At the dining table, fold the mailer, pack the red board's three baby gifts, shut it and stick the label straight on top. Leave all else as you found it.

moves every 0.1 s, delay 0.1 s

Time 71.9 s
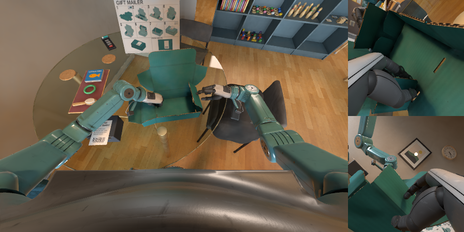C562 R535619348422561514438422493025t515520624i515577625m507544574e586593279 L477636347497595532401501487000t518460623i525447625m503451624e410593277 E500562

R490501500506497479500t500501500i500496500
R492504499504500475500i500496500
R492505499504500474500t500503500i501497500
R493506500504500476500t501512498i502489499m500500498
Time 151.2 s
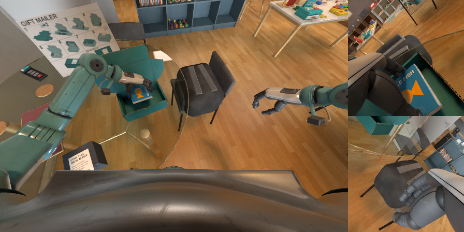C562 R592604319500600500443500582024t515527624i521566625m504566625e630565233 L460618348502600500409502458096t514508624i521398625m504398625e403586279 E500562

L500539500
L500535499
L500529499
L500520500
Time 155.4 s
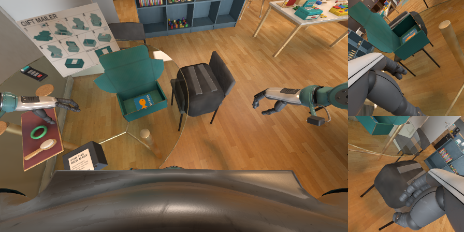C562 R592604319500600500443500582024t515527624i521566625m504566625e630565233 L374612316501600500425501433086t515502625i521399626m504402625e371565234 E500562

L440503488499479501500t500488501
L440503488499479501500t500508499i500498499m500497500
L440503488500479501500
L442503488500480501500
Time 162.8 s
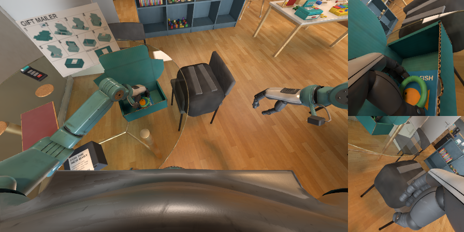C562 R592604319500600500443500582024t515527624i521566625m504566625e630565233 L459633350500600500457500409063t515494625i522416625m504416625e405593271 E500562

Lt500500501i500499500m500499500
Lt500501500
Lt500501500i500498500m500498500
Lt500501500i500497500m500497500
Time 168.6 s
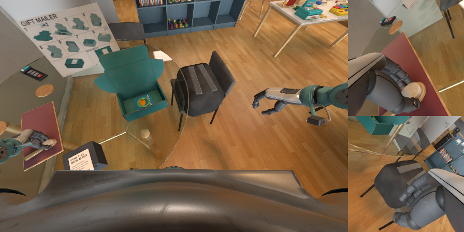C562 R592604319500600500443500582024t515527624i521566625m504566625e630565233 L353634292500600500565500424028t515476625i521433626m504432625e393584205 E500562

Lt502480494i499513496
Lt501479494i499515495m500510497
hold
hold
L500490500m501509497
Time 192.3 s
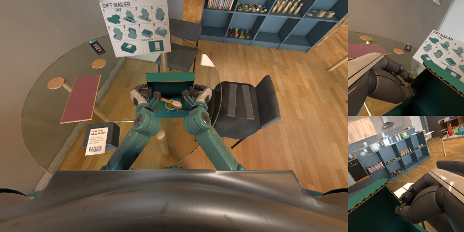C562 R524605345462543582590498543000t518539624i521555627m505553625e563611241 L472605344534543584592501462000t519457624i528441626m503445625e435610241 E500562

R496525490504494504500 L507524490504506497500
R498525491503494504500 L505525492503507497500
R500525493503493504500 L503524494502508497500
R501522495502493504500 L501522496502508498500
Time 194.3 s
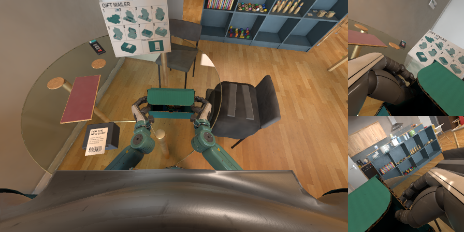C562 R525617339451531581585500552018t514530624i521564626m505562626e573609232 L471616338544530585589500454000t518458624i529443626m506444626e426609231 E500562

R500500499t501497500i500501500m499503500 Lt505472486i490519492m499513493
R500499491t500499500i500499500e504499494
R500498481i500501500m500503499e506498487
R500497476e506497482
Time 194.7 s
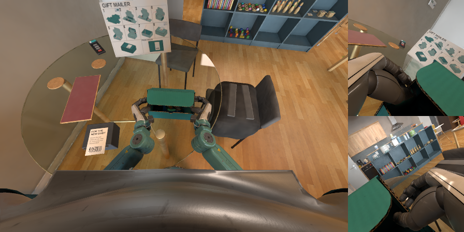C562 R525617337451531581585500552024t515527624i521566625m504565626e574609229 L471616338544530585588501453000t518457624i519444625m504444626e426609231 E500562

R501498475m500501500e507496480
R508498479 Lt503472486i502519492m501512494
R516497484500498500500t500497500i500503500m500504500
R524489493496489496500t500491500i500508500m500509500
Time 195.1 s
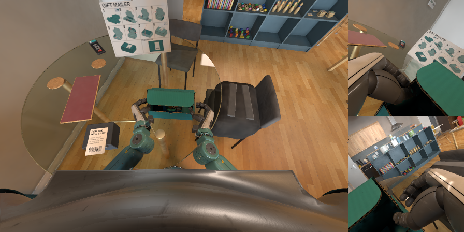C562 R527616327450531581585500552025t515527624i521567625m504566625e580607222 L471617338544530584588501453000t519457624i519444625m503445625e426609231 E500562

R528479501492478491500t500486500i500513500m500514500e573474522
R521472507490472488500t500483500i500516500m500516500e583462543 Lt501472486i500518492m501510495
R511470510489471487500t500483500i500517500m500517500e573453556
R498468514489471488500t500486500i500514500m500514500e553452564
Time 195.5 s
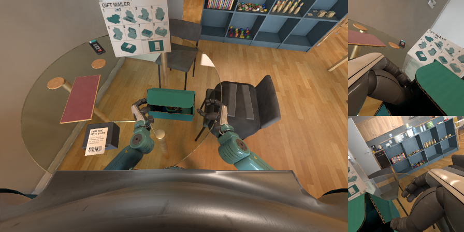C562 R536607327433547558565497576058t515511624i521583626m504583625e610592236 L471617338544530584588501453000t519457624i519444625m503445625e426609231 E500562

R487468517489471488500m500508500e534455567 Lt500472486
R480469519489472488500
R475472520488472488500
R464480519488471488500 Lt499472487i501519492
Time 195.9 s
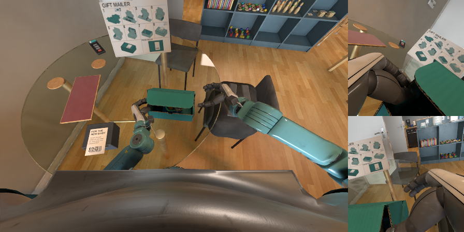C562 R530595332428566520529502596079t515500624i521594626m504594625e618576264 L471617338545530584588501453000t518457624i518444625m503445625e426609231 E500562

R452490518489471488500
R441499517489471489500
R438505516489473489500 Lt499472486i503520491m502509496
R448505512492478491500
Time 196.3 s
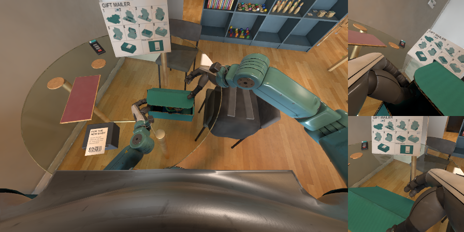C562 R510592338440577480489517598080t515499624i521594626m504594625e599572291 L471617338544530584588501453000t517457624i517444625m503445625e426609231 E500562

R462504508495484493500
R480503504497491496500 Lt498473486i501519492m501510495
hold
hold
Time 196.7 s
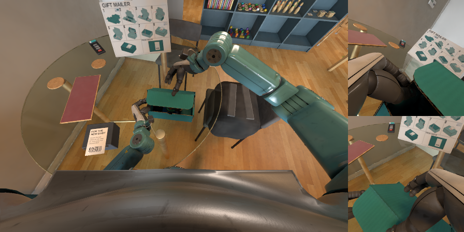C562 R497594341453580463471526592080t515499624i521594626m504594625e588569299 L471617338545530584588500453000t517457624i517444625m503445626e426609231 E500562

R500501500 Lt497473487i503520491
hold
hold
Lt496473486i499517492
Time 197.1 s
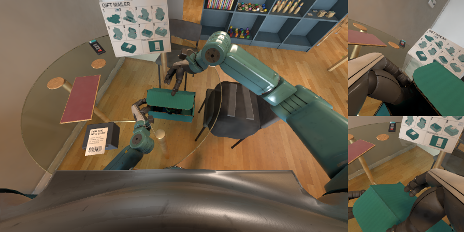C562 R497594341453580463472526592080t515499624i521594626m504594625e588569299 L471617338545531584588500453000t518457624i521445626m504445625e426609231 E500562

R499501501 Li499516493
hold
hold
hold
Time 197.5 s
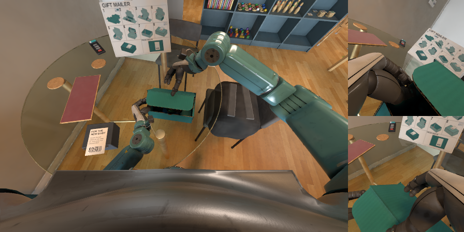C562 R497594341453580463472526592080t515499624i521594626m504594625e587569299 L471617338545531584588500453000t518457624i523444626m504445625e426609231 E500562

R500500500 L500501500t494473486i498515494
R497500500 L497501499500500500500e495499501 B500500497
R493500500500498500500 L493501498500499500500 B500500491
R489500500500497500500 L490501497500498500500 B500500487
R488500500500497500500 L489501497500498500500 B500500485
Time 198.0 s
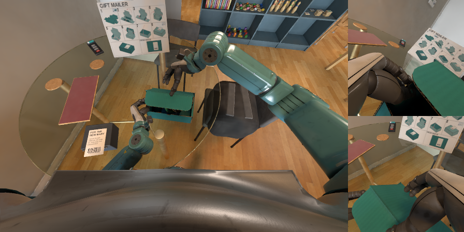C562 R494594341454580462470526592080t515499624i521594626m504594625e585569300 L469617337543531585589500455000t518457624i523444626m504445625e424608231 E500562

R488500499500498500500 L490501497500498500500 B500500486
R492500500500498500500 L493501498 B500500490
R496500500 L497501499 B500500495
L499501500500500500500
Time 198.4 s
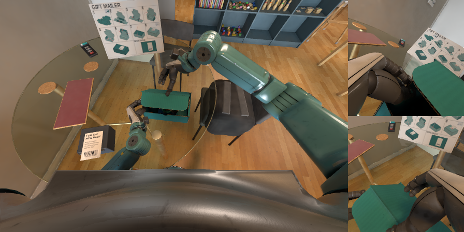C562 R491594340455580460467526591080t515499624i521594626m504594625e582569301 L465617336541531586590500457000t518457624i523444626m504445625e423608229 E500562

hold
R500500500
hold
hold
R500507493498511500500t501499500i500501500m500501500 L500500500500500500500
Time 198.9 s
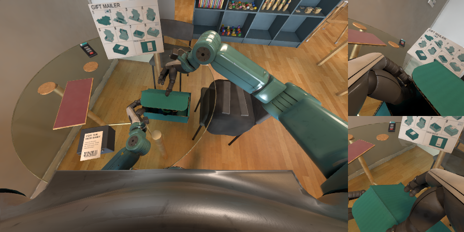C562 R491594340455580460467526591080t515499624i521594626m504594625e582569301 L465617336540531586590500457000t518457624i523444626m504445625e423608229 E500562

R500514487497519500500t501500500
R500518487501515500500
R499517492505506500500t500501500
R500512496506501500500i500499500m500499500 Lt493473486i497515494
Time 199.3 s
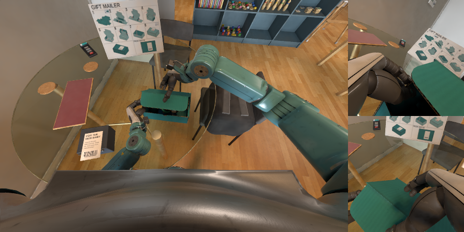C562 R490601336448580471485525596081t515499624i521595626m504595625e584575297 L465617336540531586591500458000t518457624i523444626m504445625e424608229 E500562

R500507498506500499500 Lt497480491i498511496m501507497
R500503499 Lt498493498i499504499m500502499
R500502499 Lt500501500i501500500m500499500
Lt500501500i501499500
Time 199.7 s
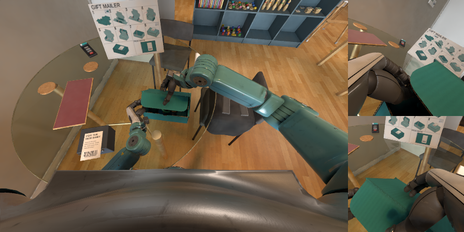C562 R491602336449582475485520597080t516500624i521594626m504594625e585576296 L465617336540531586591500458000t518459625i523443626m503445625e423608229 E500562

Rt499500500 Lt500501500i501498500m500498500
Lt499501500i500498500m500497500
Lt499506499i500495499m500494500
Rt498501500 Lt498510499i499493499m500493500
Li498496500m500495500
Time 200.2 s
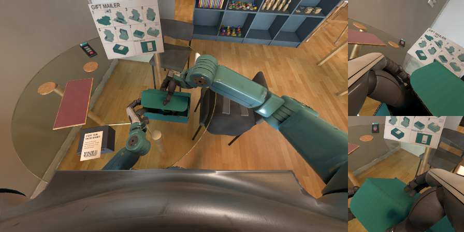C562 R491602336449582475485520597080t516499624i521594626m504594625e585576296 L465617336540531586590500457011t517465624i523438625m503439625e423608229 E500562

Lt498505500
L500500499t499503500i499499500m501498500
L499499491t499502501
L499497481t500503501i499498500m500498500
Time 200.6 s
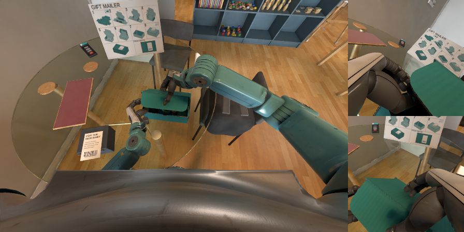C562 R491602336449582475485520597080t515500624i521594626m504594625e585576296 L465617335540531586590500457020t515471624i522435625m504435625e423608228 E500562

L498497475t500502500
Rm499499500 L497497475m500499500
L491498479
Rt498501501 L482498485t500499500i500501500m500501500e478490487
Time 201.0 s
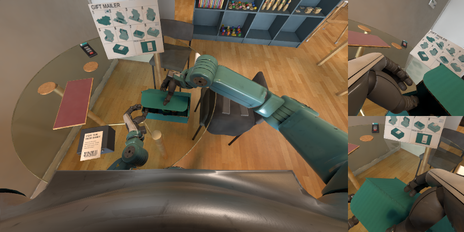C562 R491602336449582475485520597080t515500624i521594626m504594625e585576296 L463616325540531586590500457023t515472624i521434626m504434625e420605219 E500562

L467492492500504503500e459482493
R500501500500500500500m500498500 L456484498499509506500t500498500i500504500m500503500e442472499
Rt499499500m500499500 L464480505499517512500t500498500i500503500m500501500e432463512
Rt500503500i500497500m500498500 L479482511498524518500t500492498i500506498m500503499e431456526
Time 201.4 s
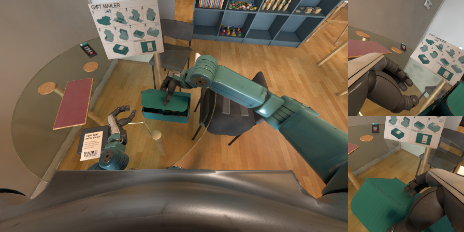C562 R491602336449582475485520597080t515500625i521594626m504594625e585576296 L449611323549536580583508445019t516471624i521437626m504436625e397594219 E500562

Rt500505500i500496500 L487484515498528521500t500496500i500504500m500505500e437449535
L491485515498529521500t500497500i500504500e445442539
L494487517497530521500i500503500m500504500
L496489519497529521500t500497501m500504500
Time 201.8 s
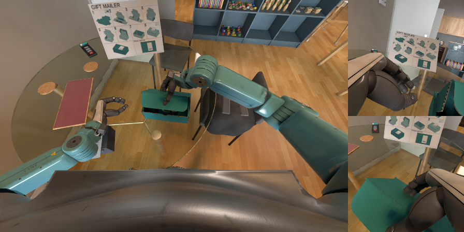C562 R491603336449582476485520597076t515502625i521590626m504594625e585576296 L446605329563555554548526416009t516466624i521442625m504441625e374571236 E500562

Rt500505500i500498500m500496500 L499493519497526520500i500501500
Rt500503500i500499500 L502496519498523518500t500498500i500502500m500501500
Rt500501500i500501500m500497500 L504497518498522516500t500498500i500500501e497482528
Rt500499500i500502500 L505498518498520514500e500487527
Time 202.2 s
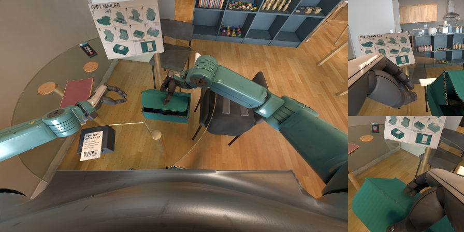C562 R491603336449582476485519597074t516503625i521590626m504594625e585576296 L446604336561574529508531405004t516463625i521444625m504444625e369558249 E500562

Ri500502500m500498500 L506498517498518513500e502487529
Rt499499500 L507498517499518512500e504488530
Ri500501500 L508499517502517510500
Rt499499500 L510501518504517507500
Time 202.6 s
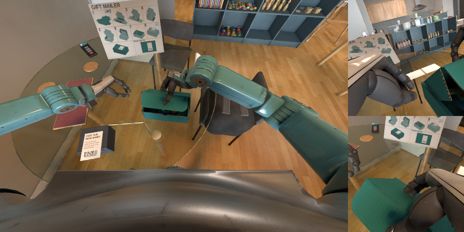C562 R491603336449582476485520597077t516501625i521591626m504594625e585576296 L449604342553584514478530407004t516462625i521443626m504443625e371553261 E500562

Ri500501500 L509502519504516506500
L509502520505516506500e511495528
L511503522506517506500e514509524
L513504523507518505500e518522522
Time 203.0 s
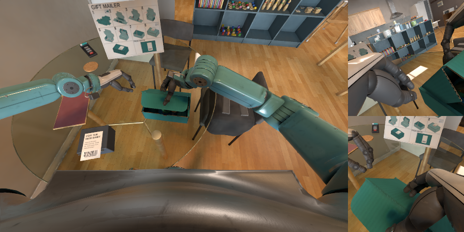C562 R491603336449582476485520597078t515500625i521592626m504594625e585576296 L453605351548587508454533417004t516462625i521443626m504443625e376552273 E500562

Rt500501500 L514504523507518505500e522527522
L519506526509522506500e530526528
L526508531511527507500e542523539
L539511528513531507500e552519544
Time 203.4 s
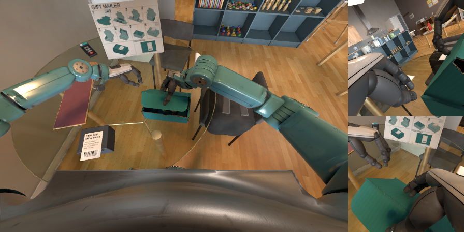C562 R491603336449582476485519597077t515501625i521592626m504594625e585576296 L461608362543590504428537441004t516462625i521443626m504443625e389563286 E500562

L552513518514531507500e558513542
L557514509513528507500e557507535
Rt499500500 L552513503511523507500e551502528
L537511501507516505500
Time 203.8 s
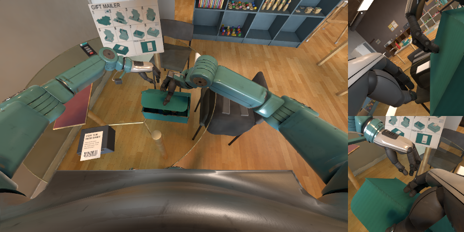C562 R491602336449582476485519597078t516500625i521592626m504593625e585576296 L483613367536593504409536482004t516462625i521443626m504443625e412567301 E500562

L517505500504507502500
hold
hold
hold
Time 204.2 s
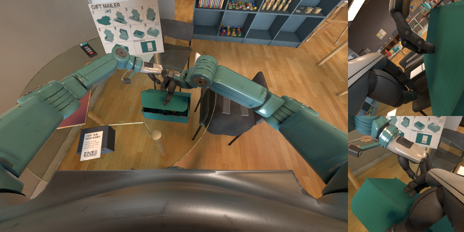C562 R491602336449582476485520597078t515500625i521592626m504593625e585576296 L487615367535594505407535490004t516462625i521443626m504443625e417567302 E500562

R502501498501501500500 L504517498500502500500
R503501497501503500500 L506532496500503500500
L505531495
R501501499501501500500t500502500i500499500 L501520496500501500500
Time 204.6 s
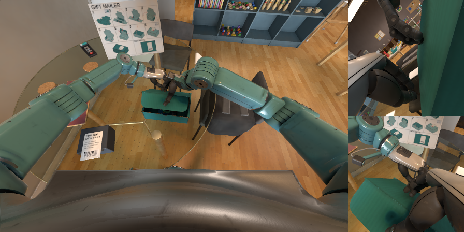C562 R491602335448582478488518598078t515500625i521592626m505594625e586577295 L489624365535593504407536492004t516462625i521443626m504443625e422571302 E500562

R501503498504500499500t500507500i500496500m500496500 L499512496
R501505498508500499500 L499505496
R501507499512500498500 L500502497
R501508499514500498500t499505500i500497500m499495500 Lt500501500
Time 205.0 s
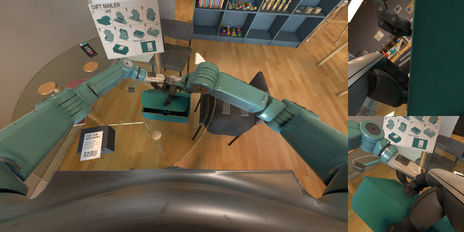C562 R492604335449585487488508599071t516505625i521589626m505591625e587579293 L489627364535593504407536493003t514462625i521443626m504443625e422573301 E500562

R501509499515500498500t499506500i500496500m499495500 Lt501501500
R501510499516500498500m500496500
R501509499517500498500t499506500i500496500m500496500e503510489
R501510498516501498500t498506500m500496500e503510489 Lt502502500
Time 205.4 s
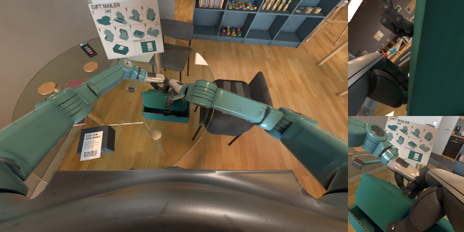C562 R492607335452587507487486598062t517508625i521584626m504587625e588583289 L489627364535594504407535493003t514462624i521443626m504443625e422573301 E500562

R500513496515501498500t498506500i500497500m500496500
R499515494514500498500t498506500i500496500m500496500
R499515493513500498500m500496500
R499514494512500498500 Lt503502500
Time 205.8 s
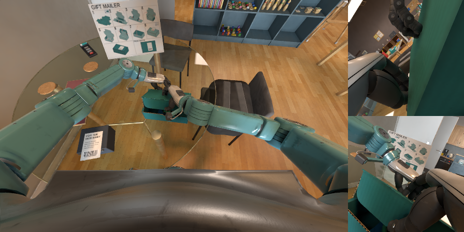C562 R492612333454585525487466593057t517511625i522582626m505585625e589589283 L489627364535594504407535493004t514462624i521443626m504443625e422573301 E500562

R499514495511500498500 Lt503502501
R500513495507500499500t499504500m500497500
R502507495492500501500t500501500i500499500m500499500
R504501496476500503500t500499500i500501500m500501500e505485515 L499501500t502502501
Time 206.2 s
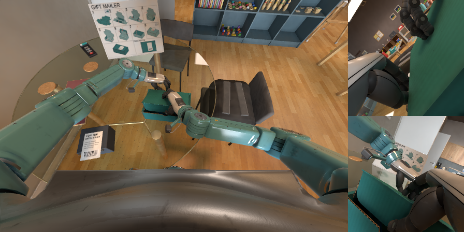C562 R492616331455584530487461591059t516511625i522582626m505587625e589592279 L489627364535594504407535493004t515463624i521443626m504443625e422573301 E500562

R504499498469500503500t500499500i500502500 L500496503
R502502498470500503500m499498500 L501488506
R500504499473500503500 L501476507t500500499
R500505499477500503500 L497467506t499499499
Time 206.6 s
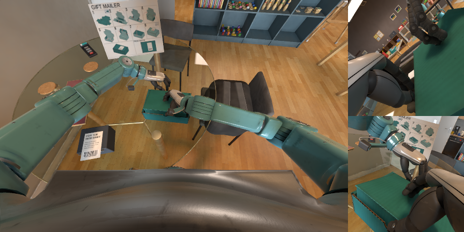C562 R493616329450587494488500599062t516510625i522583626m505590625e589585286 L489622366535594504407535493006t517464625i521443626m504443625e422570302 E500562

R500505500483500503500m499496500 L477467504e476483501
R500505500490500502500m499496500 L455471502t499499500
R500505500495500500500m499497500 L444477496500497500500
Rm499497500 L445481488500494499500t499501500i500499499m500498500
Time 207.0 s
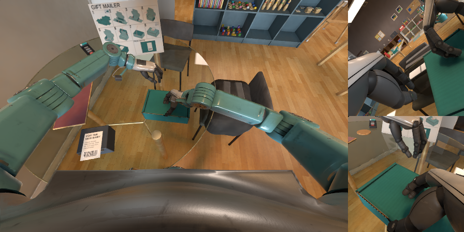C562 R493617329448583480488516598061t516510625i522583626m505587625e589583288 L473609367535594505407535491005t516463624i521443626m504443625e409565300 E500562

R500495499 L452489478502487498500
R500487499 L460495469503481496500m500499500e438498447
R509478502501498500500t499499500i500501500e509486507 L463499461504476495500t500502500i500497500m500498500e439491437
R527473506502496498500m500500501 L462500455504474495500t500502500
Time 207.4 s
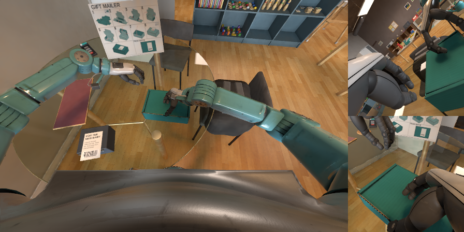C562 R494612329449583479487516598060t516510625i522584626m504584625e591581289 L455606355536592518414540469008t515464624i521442625m504441625e384563279 E500562

R539477515505490495500 L461500451504473495500t500503500i500497500m500497500
R540487526509482492500t499506500i499496500m500498500 L462499449505472494500
R532495529510480491500t499501500i499498500 L467499457504476495500t500503500i500497500m500497500
R522499523508485493500t500503500i500495500m500495500 L477500471503483497500
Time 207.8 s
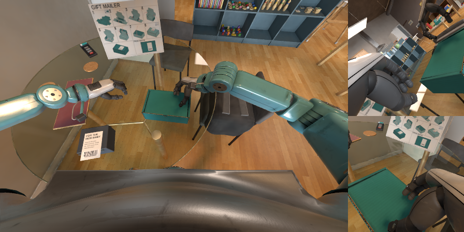C562 R510606338462590479468508594056t515512625i521582626m504583625e601570291 L438606336531587537435548442014t515468624i521439625m504438625e367549252 E500562

R516501517506489495500t500503499m500495500 L484501481502488498500m500499500
R514501514505491496500i500497500m500496500 L487501483501490498500
R513501513504491496500i500498500m500499500 L487500483502491498500
R514501514505491496500t500509499i500492499m500496499 L486501482502490498500t500502500i500499500m500499500
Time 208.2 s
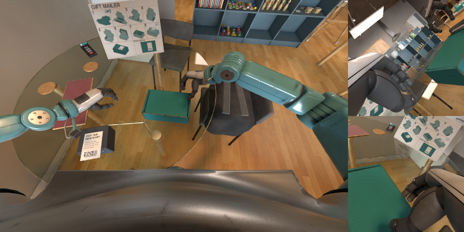C562 R517607344471594481454504589049t515515624i521578626m504579625e603566292 L432606328527585545447552433017t515469624i521437625m504437625e365541245 E500562

R521502522508486493500t500503500i500496499m500496500 L478501473502485497500e498471489
R530503531511479490500t500503500i500497499m500498500 L468501461504477496500t500502500i500498500m500498500e500464490
R536502537512476489500t501510499i500493499m500496500 L464502454505473496500t500502500i500498500m500498500
R537503538513475488500t500502501i500498501 L463504454505471496500t500502500m500498500
